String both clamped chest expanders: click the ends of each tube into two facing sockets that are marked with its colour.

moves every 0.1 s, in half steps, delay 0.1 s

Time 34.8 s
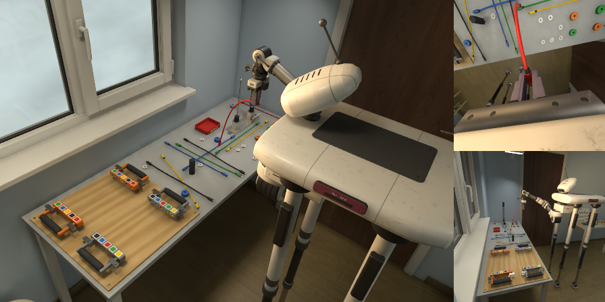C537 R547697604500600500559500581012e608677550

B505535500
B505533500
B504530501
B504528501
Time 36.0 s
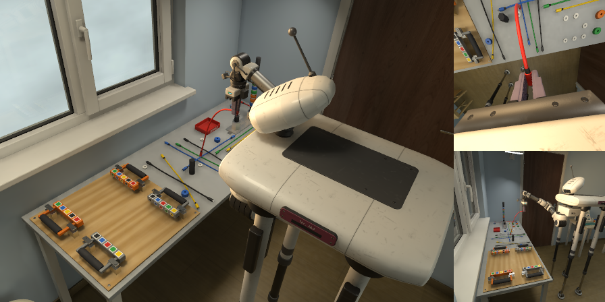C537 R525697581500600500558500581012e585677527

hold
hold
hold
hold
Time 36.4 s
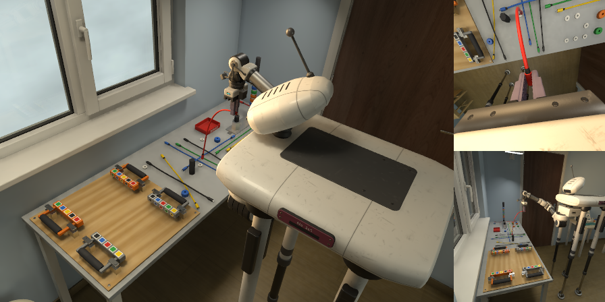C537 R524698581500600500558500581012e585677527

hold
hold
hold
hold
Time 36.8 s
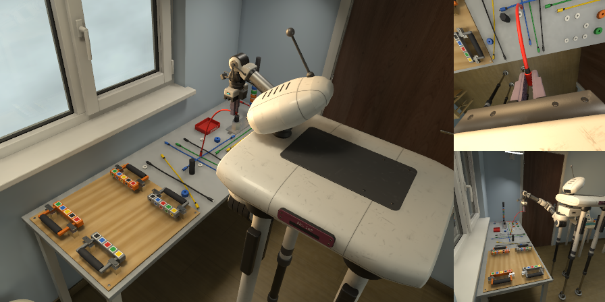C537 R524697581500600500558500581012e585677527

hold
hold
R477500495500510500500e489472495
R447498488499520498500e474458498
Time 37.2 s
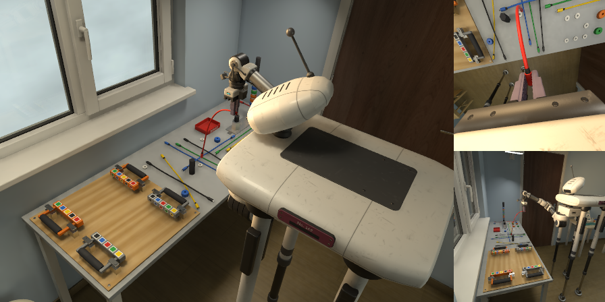C537 R524698581500600500559500581012e584675526

R409498477497536495500
R380498470495546497500e426478534
R364500466495552497500e413484539
R361498463495554497500
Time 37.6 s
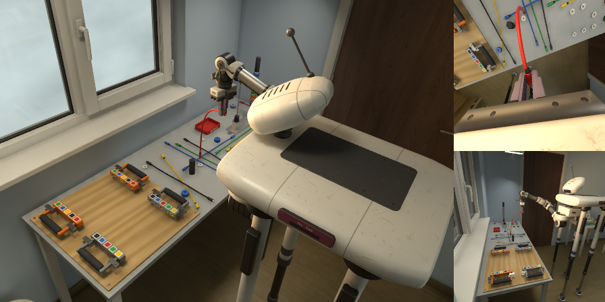C537 R504697576502600496578501563012e571669531

R359498463494556499500
R359498463494556499500
R358498465494554499500
R359498463494554501500
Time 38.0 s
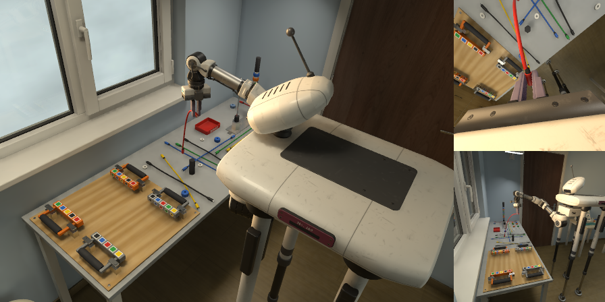C537 R480697569502600491594501534012e555665535

R359498463494556501500
R358500465495556503500
R358500465495554503500
R358498465495554503500
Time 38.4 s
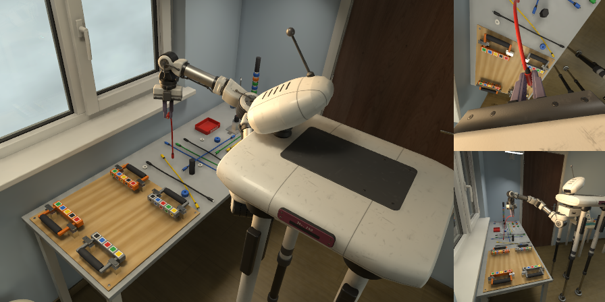C537 R448697561497599486600502491012e527663536

R358498465493556503500
R359500463495554505500
R365504454492548506500
R374506442490538508500
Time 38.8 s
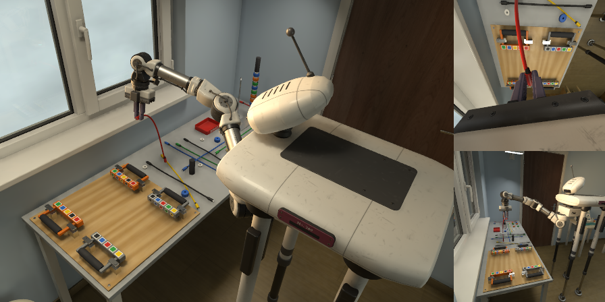C537 R419697554489598484589502455012e503665531

R390512425488526509500
R404520412487514511500
R418530403485506513500
R427540401484500515500
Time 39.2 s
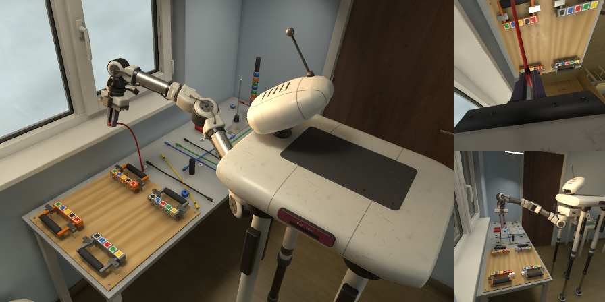C537 R400699540481596479581503442012e493667527

R438556405485500513500
R445568409485498513500
R454582417488498509500
R460592425492500508500
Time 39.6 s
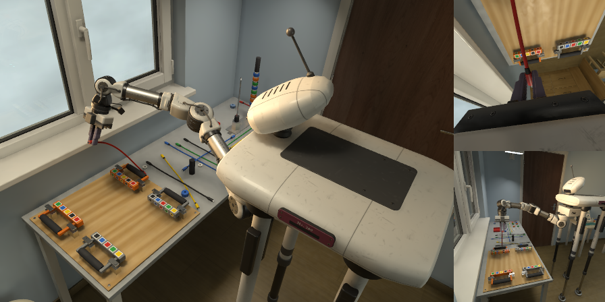C537 R386709521473591469581504441012e490674528

R472604436
R480610446501500502500
R488616456506500499500
R492620463511500496500
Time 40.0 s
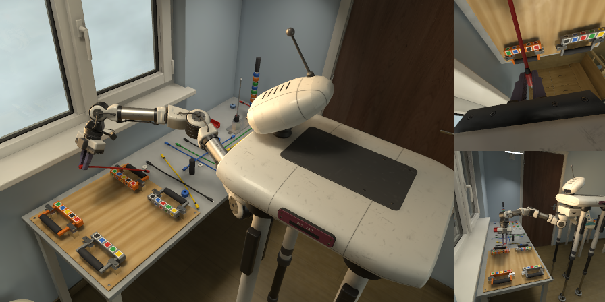C537 R380730507470589466581505441012e487682530

R499622471521502489500
R502622476529502482500
R506610483538502476500
R508596492541504473500
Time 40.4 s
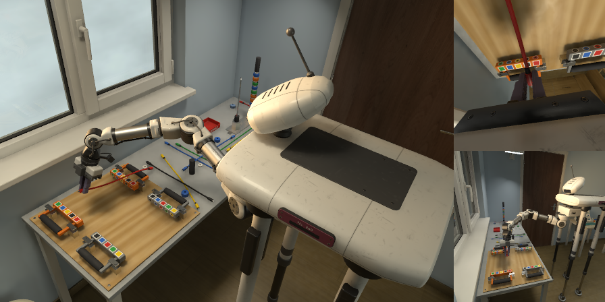C537 R379757500478595480581506441012e478687525

R509572498536504476500
R506554499529502480500
R504528501517502490500
hold
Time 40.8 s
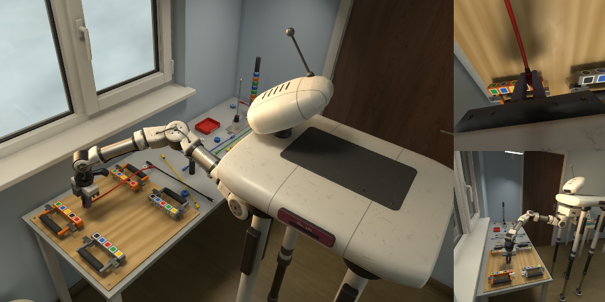C537 R381771499492600502581507441012e470688517

hold
hold
hold
hold
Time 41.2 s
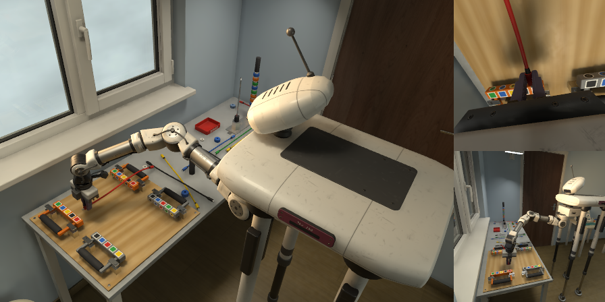C537 R381772499494600505580508441012e469688516

hold
hold
hold
hold
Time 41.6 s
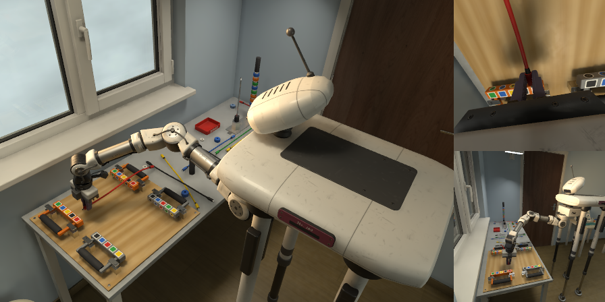C537 R381772499494600504580508441012e469688516

R501524496
R499546494500502500500
R495554486
R490542481500502500500
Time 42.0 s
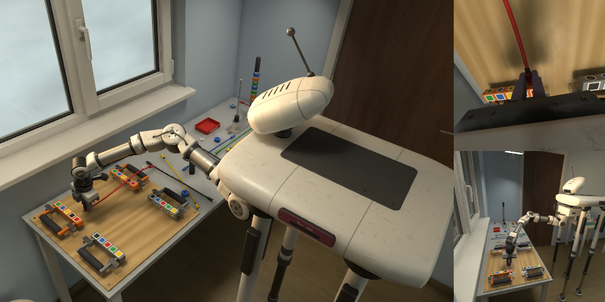C537 R381776499494600504580508441012e468690515

R489524479
R488508481
R488500481
R487500476498500501500
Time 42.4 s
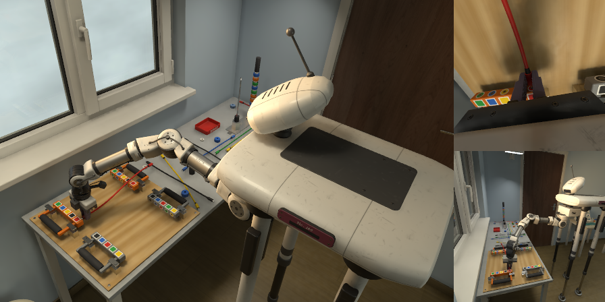C537 R379782495494600505580507440012e465694512

R489502479
R490502481
hold
R491502484495498503500
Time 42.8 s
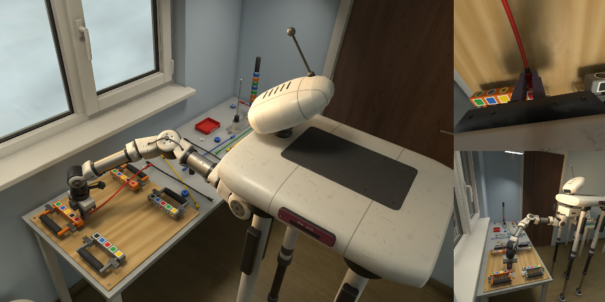C537 R378782494495600505579507439012e464694512

hold
hold
R486502474
R483502467495498505500
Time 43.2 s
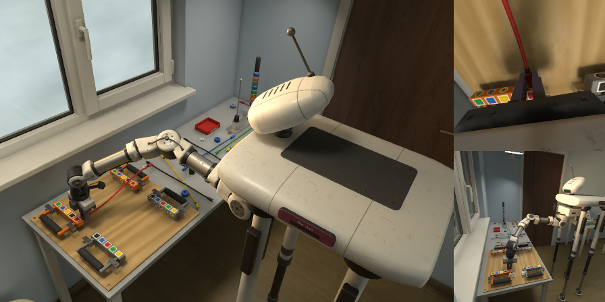C537 R378782494495600505579507439012e464694512

R479502460
R476502455
R476502455
R477502458
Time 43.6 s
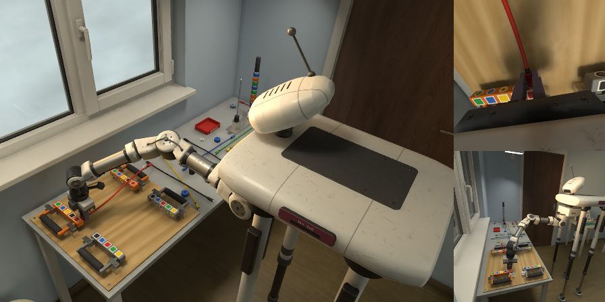C537 R378782493495600506579507439012e463695510

R487500474
R493500486495498505500
R499500498495498503500
R503500505498498500500
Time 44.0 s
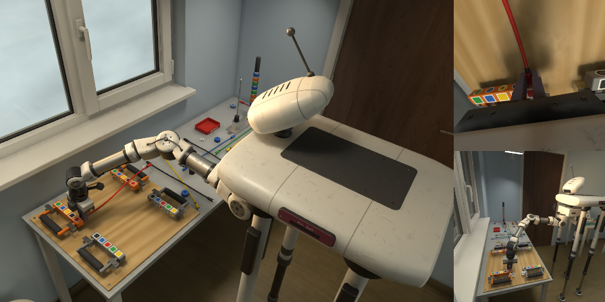C537 R378782493494600505579508440012e464694511

R503500505
hold
hold
R503500503500500500510
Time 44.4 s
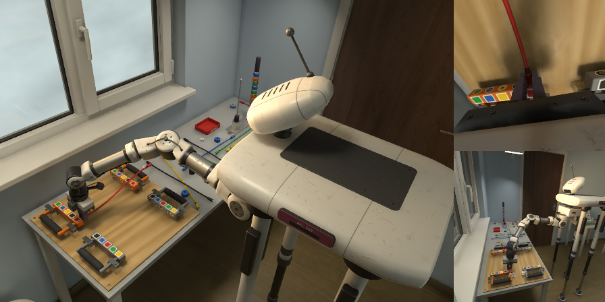C537 R378782493494600504580507440012e464694511

R503500505500500500509
hold
hold
hold
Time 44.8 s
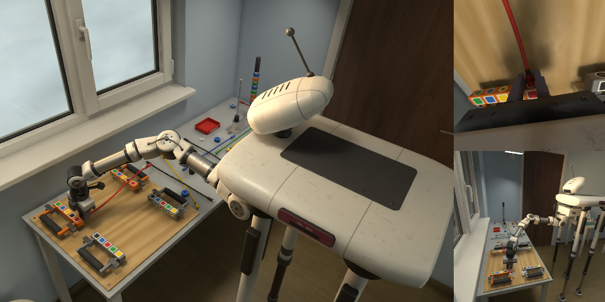C537 R378782494494600504580507440021e465694512

hold
hold
hold
R500476498
R506450501500500500513
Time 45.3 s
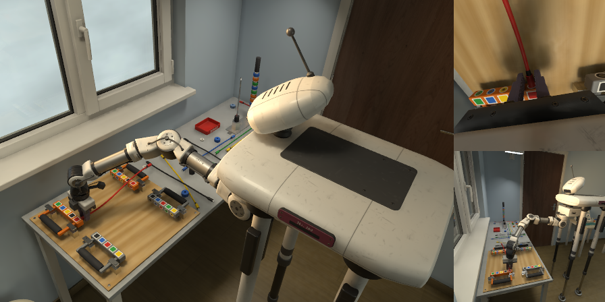C537 R378781494494600504580507440021e465694512

R523422518
R542412539498498501500
R562424568495496503500
R578446588493494504500
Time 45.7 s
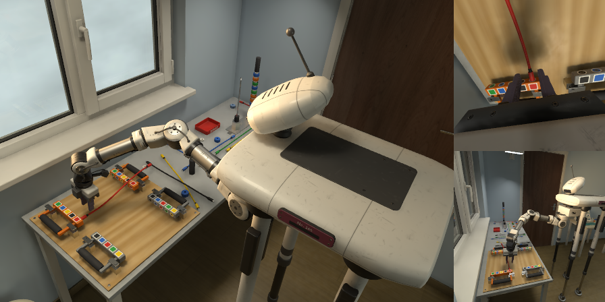C537 R385765501492600503580508441034e475682520

R588468599493494503500
R589480601493494503500
R589492601493494503500
R591502603493494504500
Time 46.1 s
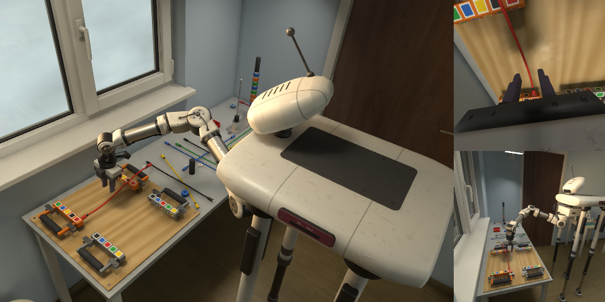C537 R403760521490599498583507444034e496678533

R589508601491494504500
R589512601493494504500
R589520601493494503500e595528534
R589526601493496503500
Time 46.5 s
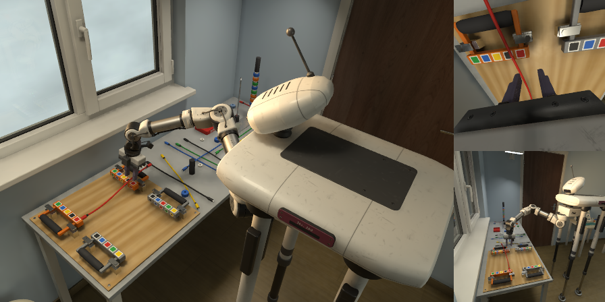C537 R419761539487599493584508447034e511679540

R588530599493496503500
R583528593493494503500
R567524575495496503500
R547518552496498501500
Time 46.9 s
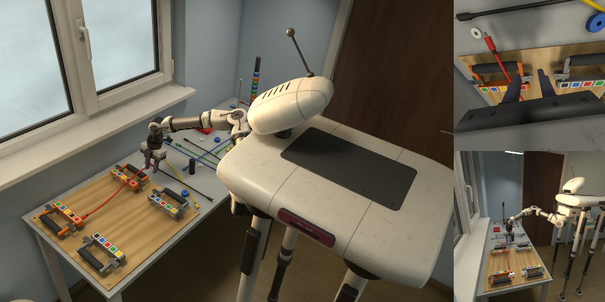C537 R437767560484598487586507450034e531687545

R525510526
R510502511500498500500
hold
hold
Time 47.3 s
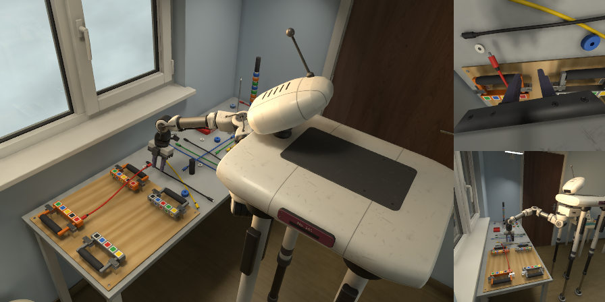C537 R441768563484598487587507451034e533689546

hold
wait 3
R489504514
R474508531
R457514552500498500500
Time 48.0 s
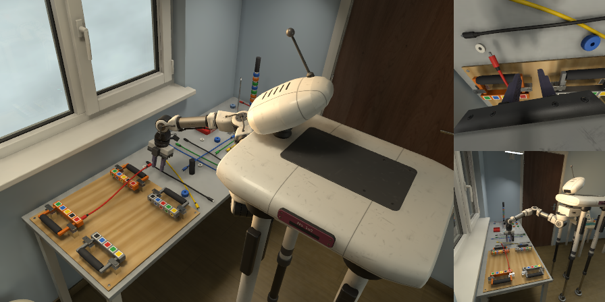C537 R439769565484598487587507450034e530690546

R449520562500496500500
R447530560
R454540547500498500500
R469542526
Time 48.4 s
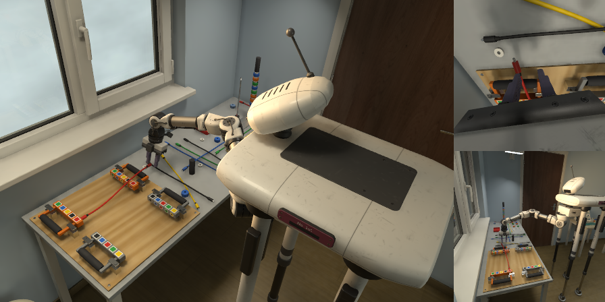C537 R429773577485598486587507452034e515699545

R484540509
R494524499
R500510500
hold
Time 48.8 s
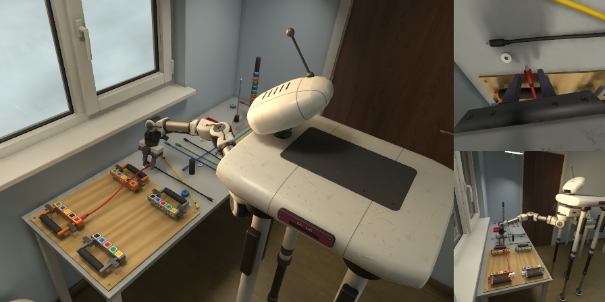C537 R426780578485598486588507452034e512703544

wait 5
R500500500500500500466
hold
hold
hold
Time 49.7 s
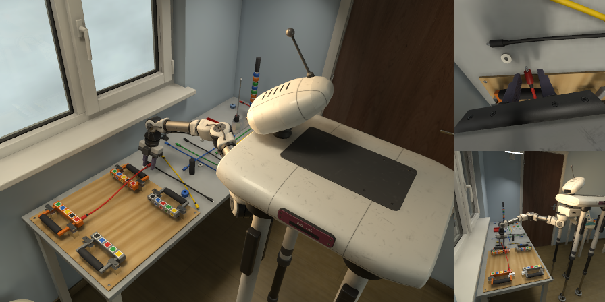C537 R426780579485598486588507452034e512703544

hold
hold
hold
hold
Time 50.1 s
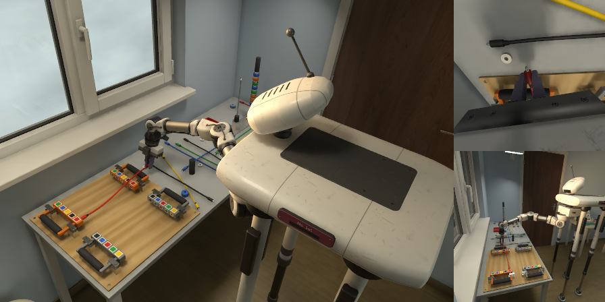C537 R426780579485598486588507452012e512703544

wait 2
R497490495507504497500
R494478488514510493500
R490462481521516489500
R486454470524520485500
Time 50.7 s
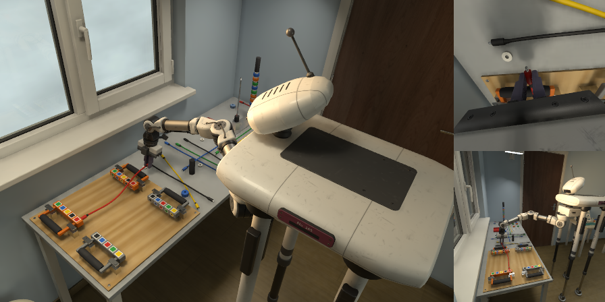C537 R426777577487599493586507449012e513699544

R476460445520516486500
R464474418512510491500
R456490399505506495500
R453496395502502499500
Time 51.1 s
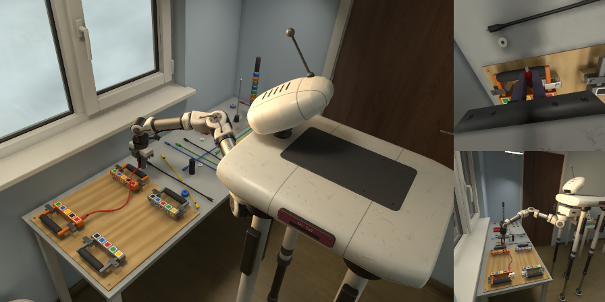C537 R420770565495600506581507442012e508688541

R453500393
R455502393
R457518402
R462536417
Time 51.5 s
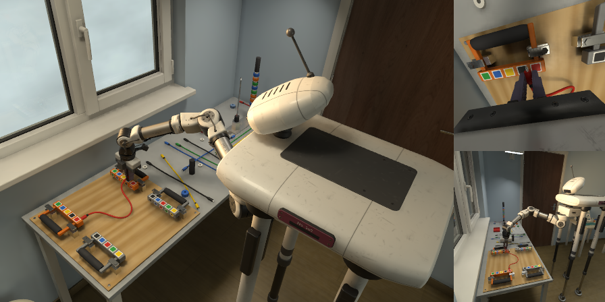C537 R411771543496600506581507441012e500684537

R477552449
R490552479
R500536498
hold
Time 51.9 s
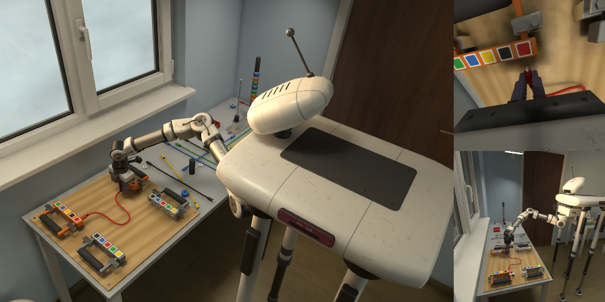C537 R408780535496600506581507441012e494687535

hold
hold
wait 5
R508506508
R515510514498502501500
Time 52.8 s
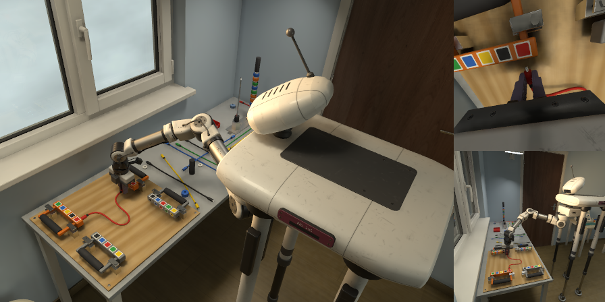C537 R408781535496600506581507441012e494688535

R518510519
R514504518
R512500517500502498500
R513500522503502497500
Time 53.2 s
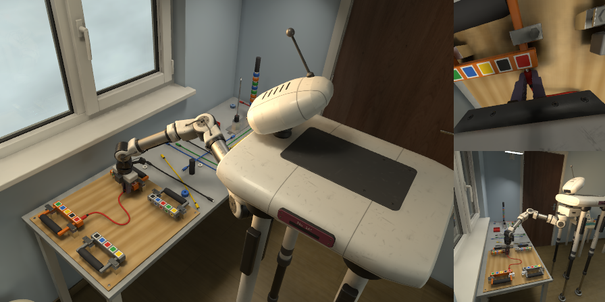C537 R410782537495600505580507441012e497689537

R513500522
hold
hold
hold
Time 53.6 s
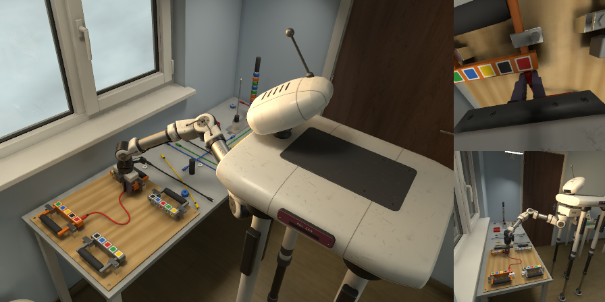C537 R411782538495600504580506441012e497689537

R514500526
R519500533505502497500
R523502540507502496500
R523502540
hold
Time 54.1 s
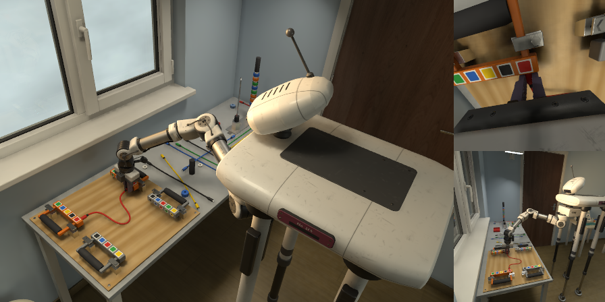C537 R412782539495600504580506441012e498689537

hold
R514502528507502496500
R509502516507502497500
R501502506505502497500
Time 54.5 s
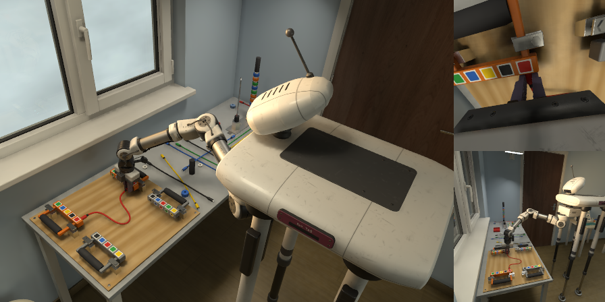C537 R412782539495600504580506441012e498689538

R497500497502502499500
R497500497
hold
hold
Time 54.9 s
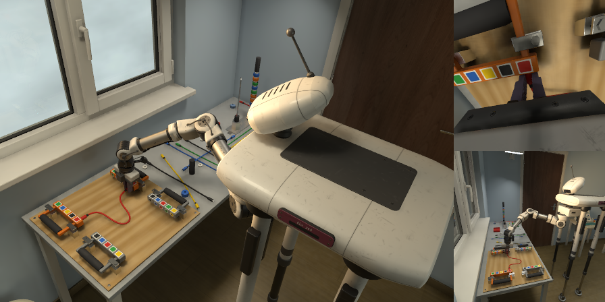C537 R412782539495600504580506440012e497689538

R498500500500500500510
R497500497500500500509
R497500497
hold
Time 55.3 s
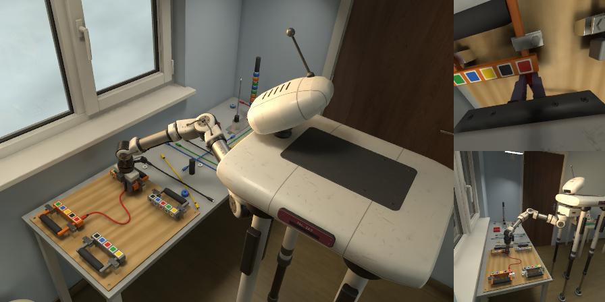C537 R411782539496600505580506440013e497689537

hold
hold
hold
hold
R500478498
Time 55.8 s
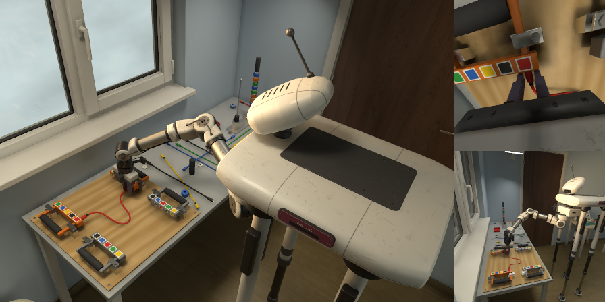C537 R411783538495600505580507440021e497689537

R507454497500498500503
R528432494500488500500
R558430491498474500500
R585452487499458498500
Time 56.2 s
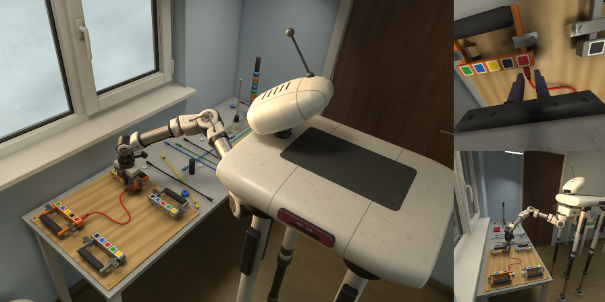C537 R414773537495600505583507445021e500684537

R606480486499448498500
R614500486497442497500e611502528
R616502486497442495500e617520527
R616502488499442496500
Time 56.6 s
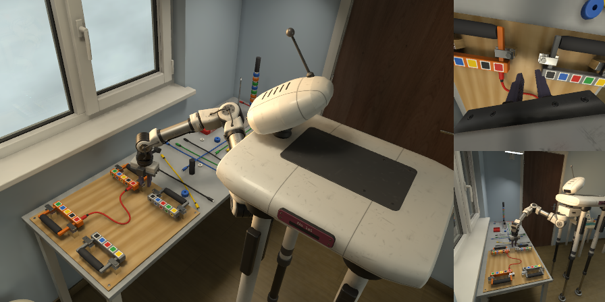C537 R435768535495600502597505478024e519677541

R616500486499442496500
R616500488499442496500
R616500486497442495500e614510494
R616500486499442496500e619528491
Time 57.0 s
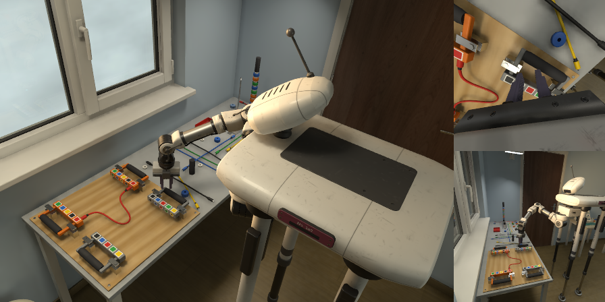C537 R462768531497600500597503523024e547678542

R616500486499442498500e616524480
R614502488499442498500
R611506489499444496500
R593522491501444496500
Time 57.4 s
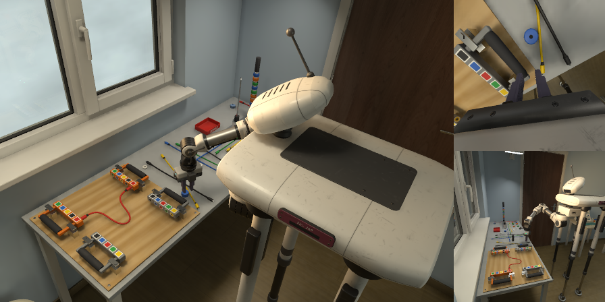C537 R484769529498600499581502559024e570681536

R567540493501446496500
R536550496500456498500
R515546499500470498500
R504528499500484498500
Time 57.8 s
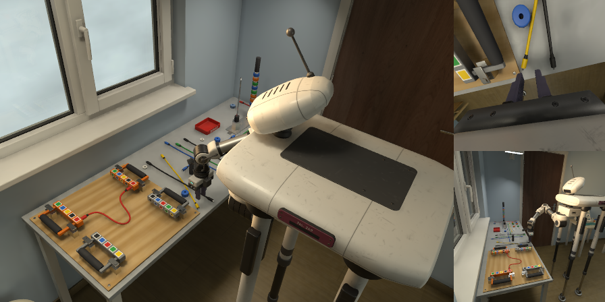C537 R494777528500600500559500581024e577684534

hold
R500502500
hold
hold
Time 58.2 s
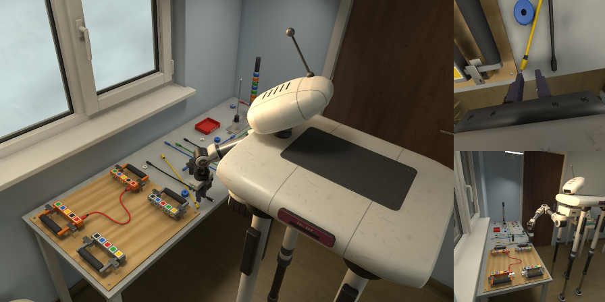C537 R494779528500600500557500582024e576685535

hold
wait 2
R514508518
R531518536
R547534554500502500500
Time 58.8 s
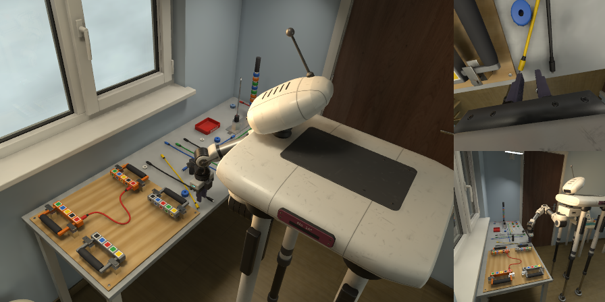C537 R496780531500600500557500582024e579686534

R548546556
R536554541
R516550518
R503532505
